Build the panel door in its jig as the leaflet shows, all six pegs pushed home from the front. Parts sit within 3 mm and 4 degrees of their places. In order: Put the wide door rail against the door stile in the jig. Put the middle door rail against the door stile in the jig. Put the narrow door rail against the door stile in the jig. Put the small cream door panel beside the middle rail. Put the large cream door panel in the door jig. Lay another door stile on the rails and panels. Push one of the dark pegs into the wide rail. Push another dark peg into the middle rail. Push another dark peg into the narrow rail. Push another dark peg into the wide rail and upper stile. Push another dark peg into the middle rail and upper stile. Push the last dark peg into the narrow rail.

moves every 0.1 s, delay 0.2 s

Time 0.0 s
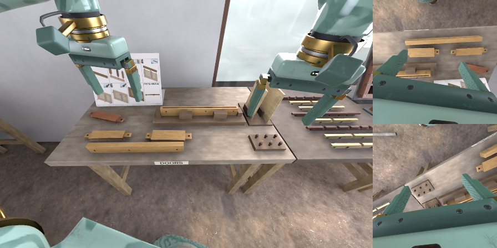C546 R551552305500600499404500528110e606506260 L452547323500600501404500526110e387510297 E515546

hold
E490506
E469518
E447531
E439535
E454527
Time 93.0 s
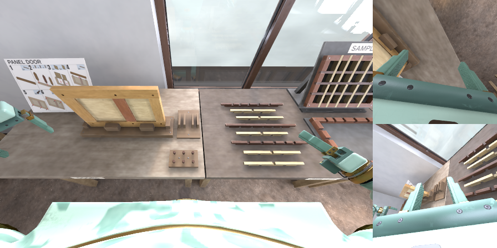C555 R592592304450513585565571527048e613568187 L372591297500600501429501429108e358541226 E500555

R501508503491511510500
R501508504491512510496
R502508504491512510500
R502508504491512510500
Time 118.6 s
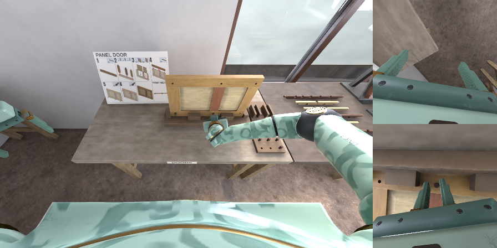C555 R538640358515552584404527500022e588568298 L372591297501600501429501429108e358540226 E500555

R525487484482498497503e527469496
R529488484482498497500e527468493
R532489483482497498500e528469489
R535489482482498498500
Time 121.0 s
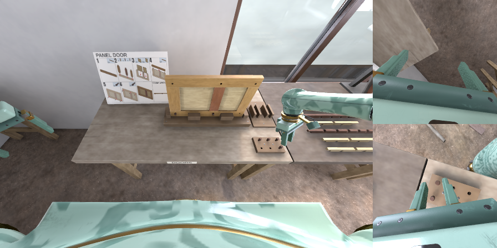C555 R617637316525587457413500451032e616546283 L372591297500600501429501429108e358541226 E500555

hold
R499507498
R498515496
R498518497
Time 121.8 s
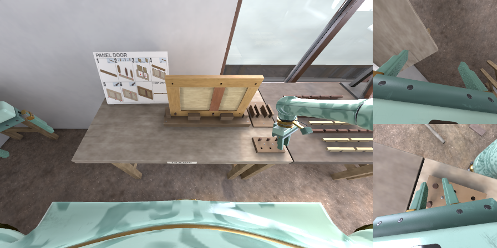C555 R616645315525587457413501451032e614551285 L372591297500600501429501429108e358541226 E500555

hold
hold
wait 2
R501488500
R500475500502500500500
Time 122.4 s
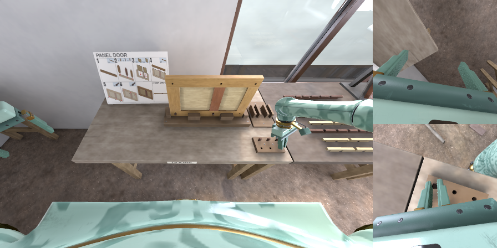C555 R616645315525587457413500451012e614551285 L372591297501600501429501429108e358541226 E500555

R496471503507501501500
R493474506513502502500
R490479509516502503500
R487484511517502503500
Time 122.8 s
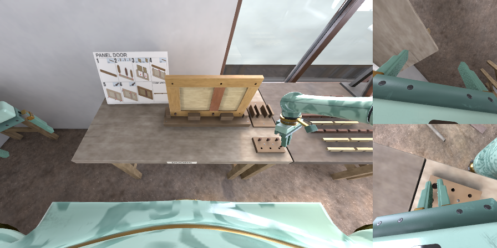C555 R615636316524590464412504452012e620544278 L372591297501600501429501429108e358541226 E500555

R485487512517503502500
R483489513517503502500
R482491514518502503500
R481493515518502503500
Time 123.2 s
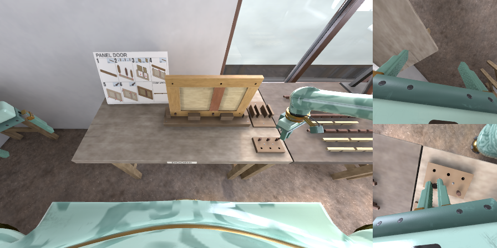C555 R609629321520597488410513457012e625541271 L372591297501600501429501429108e358541226 E500555

R479495515518502502500
R478497516518502502500
R478499517518502503500e500501500
R478500517518502503500
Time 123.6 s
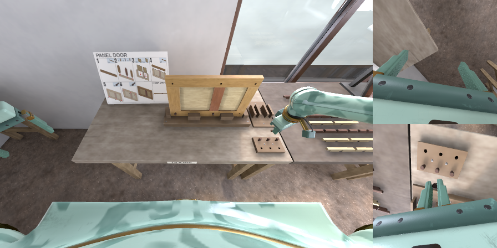C555 R600626328517597515409521465012e627541267 L372591297500600501429501429108e358541226 E500555

R477502517518502503500
R478503516518502502500
R479504517518502502500
R479506517518502503500
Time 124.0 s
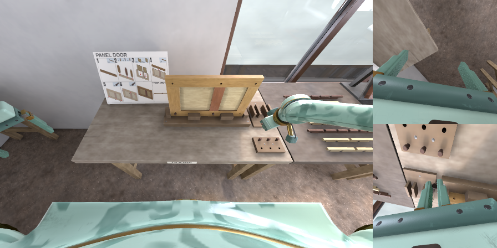C555 R590626336514591540407526475012e626543269 L372591297500600501429501429108e358541226 E500555

R480507517518502503500
R481508517518502502500
R484510516518503502500
R485510515519503502500
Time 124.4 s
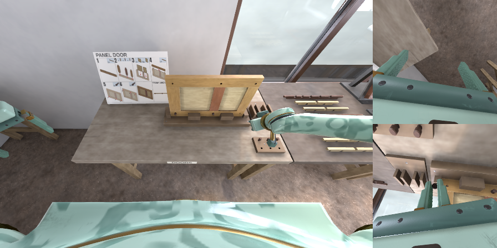C555 R581629344513577562405528485012e623551273 L372591297500600501429501429108e358541226 E500555

R488511514518502502500e487524508
R490511512517502502500e487523507
R493510509513502502500
R496507506509501501500
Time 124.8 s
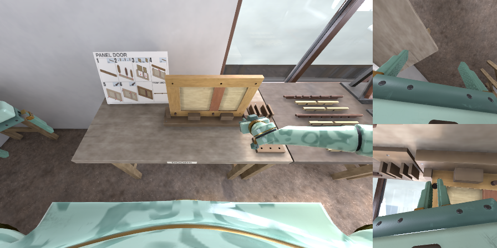C555 R574634351513556582404527498012e617562277 L372591297500600501429501429108e358541226 E500555

R498503503505500500500
hold
R501500500
hold
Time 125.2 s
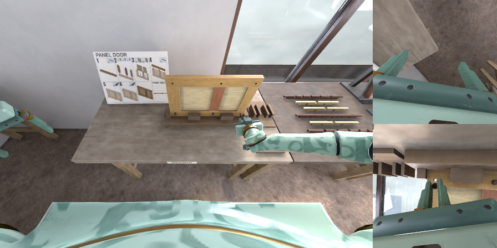C555 R573636353513549586403526501012e615566277 L372591297500600501429501429108e358541226 E500555

hold
hold
R503507503500501500500
R506513507
R504510508
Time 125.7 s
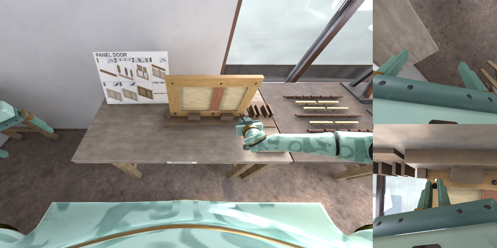C555 R574637354514549586403526501012e614566278 L372591297501600501429501429108e358541226 E500555

R501504509
R500500511
R500499514
R500499514500500499500e493498509
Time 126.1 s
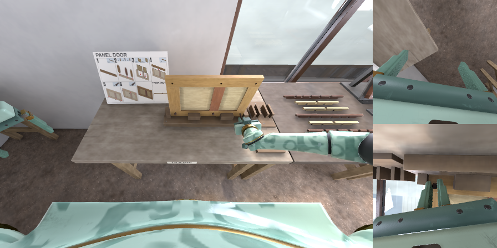C555 R575640358514549586403526501012e612568279 L372591297500600501429501429108e358541226 E500555

R500499512e494498508
R500500509e496499505
R501500506e497500503
R500499503e498500502
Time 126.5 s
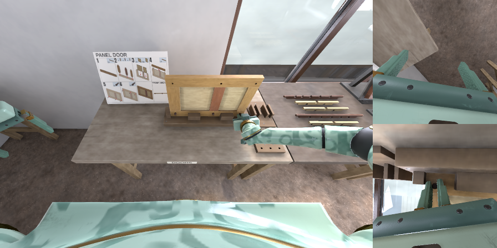C555 R575640363515549586404527501012e610567282 L372591297501600501429501429108e358541226 E500555

R500499502
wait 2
R500499501
R500499500
hold
R500499500501500500510
hold
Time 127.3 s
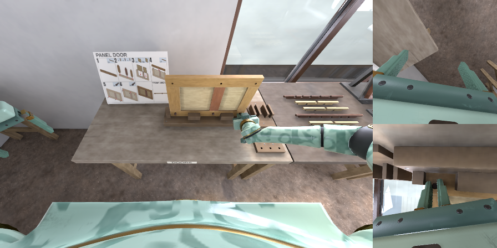C555 R575640364515549586404527501012e610567283 L372591297500600501429501429108e358541226 E500555

hold
hold
hold
hold
hold
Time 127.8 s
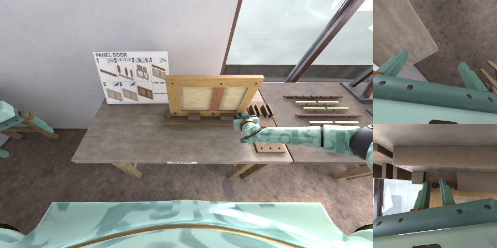C555 R575640364515548586404527502022e610567283 L372591297501600501429501429108e358541226 E500555

R500500487499500500500
R501500475497500500500
R503500472492499499500
R504500475486498498500e512483496
R505499479483498498500e511478499
